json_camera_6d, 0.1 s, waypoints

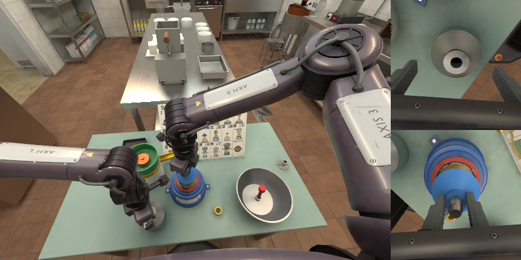R -34 149 575, 1 66 75, 43 -68 60, 30. L -166 283 542, 0 66 75, 50 65 -57, 110. Base. Camera 717, 0 -66 -75
{"right": {"position": [-0.034, 0.149, 0.575], "rotation": [-0.902, -0.319, 0.292, 0.433, -0.677, 0.595], "gripper": 0.030}, "left": {"position": [-0.166, 0.283, 0.542], "rotation": [0.866, -0.376, 0.329, 0.500, 0.654, -0.569], "gripper": 0.110}, "base": [0.000, 0.000, 0.000]}

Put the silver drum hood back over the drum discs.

{"right": {"position": [-0.033, 0.149, 0.574], "rotation": [-0.901, -0.325, 0.286, 0.433, -0.677, 0.595], "gripper": 0.050}, "left": {"position": [-0.167, 0.283, 0.543], "rotation": [0.862, -0.390, 0.323, 0.507, 0.652, -0.564], "gripper": 0.110}, "base": [0.000, 0.000, 0.000]}
